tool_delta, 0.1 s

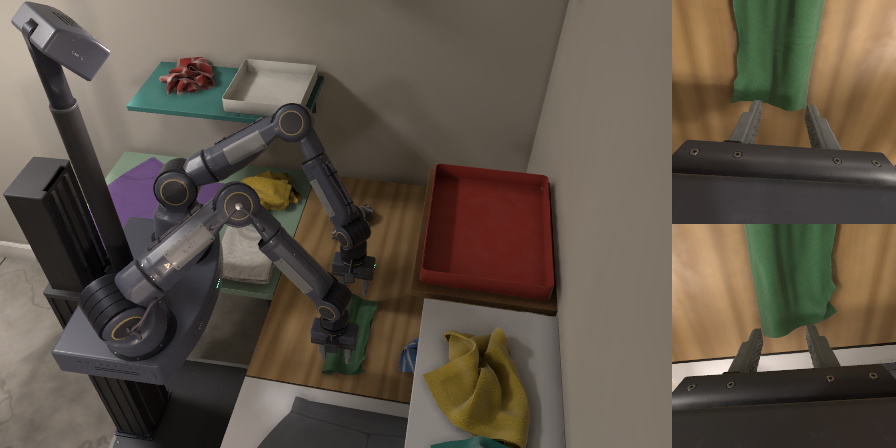R -28 1345 897, 0 100 0, 98 0 -22, 50. L 22 1345 1117, 0 100 0, -98 0 22, 50. Base. Camera 2154, -1 70 72, 100 2 0

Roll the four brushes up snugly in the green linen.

R494489497500500500500 L495512497500500500500 B500500500
